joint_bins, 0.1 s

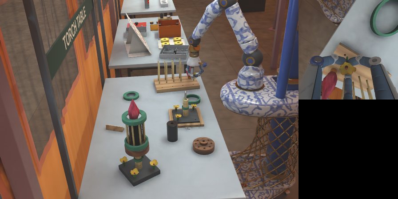R joints 28 22 -10 126 7 32 -52, 351 -221 83, 1 -1 -100, 99 15 1, 8, tips 0 -14 132, 8 4 133, -11 6 132. Torso joints 529. Base. Camera 618 1648 985, 1 -87 -49, -100 2 -6

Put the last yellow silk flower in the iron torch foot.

122 121 132 134 125 129 127 0 128 128 128 128 128 128 128 128 128 128 128 128 128
